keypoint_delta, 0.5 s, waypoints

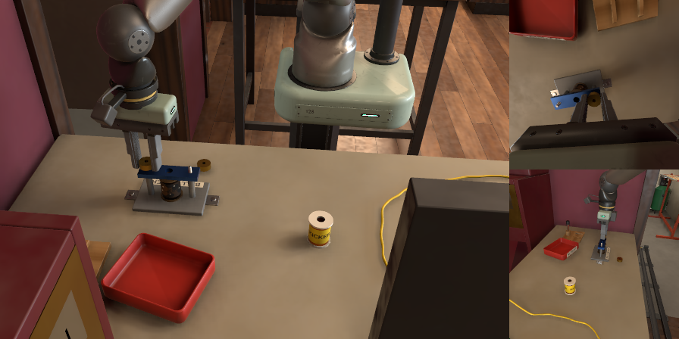R -174 521 663, 0 100 0, -98 0 22, 23. Camera 601, 0 63 78, 100 -1 0

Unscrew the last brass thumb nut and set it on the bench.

R499500500476500517524500483
